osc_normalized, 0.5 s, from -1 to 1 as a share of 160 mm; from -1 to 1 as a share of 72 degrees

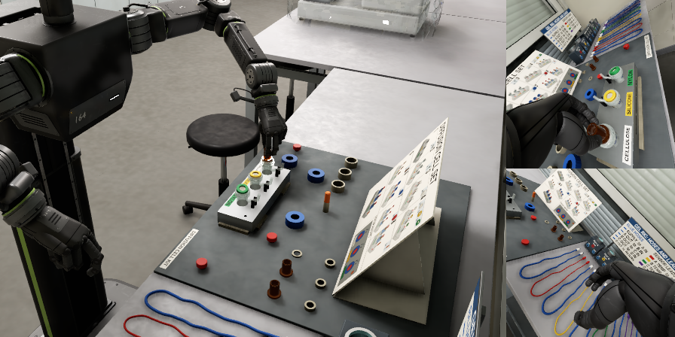R 362 -370 1026, 0 0 -100, 97 26 0, 42, tips 13 12 105, 20 66 105, 5 67 105, -8 33 55, -18 33 50. L 430 283 916, 0 1 -100, -70 71 1, 13, tips 12 -25 104, 20 -51 105, 5 -51 105, -9 -36 47, -18 -36 42. Base. Camera 858 -802 1602, -33 77 -54, 91 41 3

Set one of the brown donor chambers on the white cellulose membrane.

[0.000, 0.000, 0.000, 0.000, 0.000, 0.000, -0.05, 0.000, 0.000, 0.000, 0.000, 0.000, 0.000, 0.000, 0.000, 0.000, 0.000, 0.000, 0.000, 0.000, 0.000, 0.000, 0.001, -0.005, -0.002, 0.000, 0.000, 0.000, 0.42, -0.008, 0.139, 0.032, 0.005, -0.095, 0.021, 0.001, -0.095, 0.021, 0.000, 0.000, 0.000, 0.000, 0.000, 0.000, 0.000, 0.000, 0.000]
